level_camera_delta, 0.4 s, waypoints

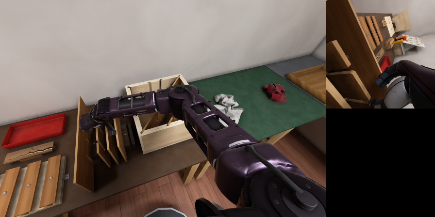R -306 525 348, -16 88 44, -94 0 -33, 29, tips 13 18 104, 19 60 106, 5 60 105, -9 34 55, -18 33 50. Base. Head -24 49. Camera 745, 0 76 66, 100 0 0

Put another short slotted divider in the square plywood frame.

R499508503501500500494t500505500i500494500m500495500r500500500l500500500 B500500500 E501500
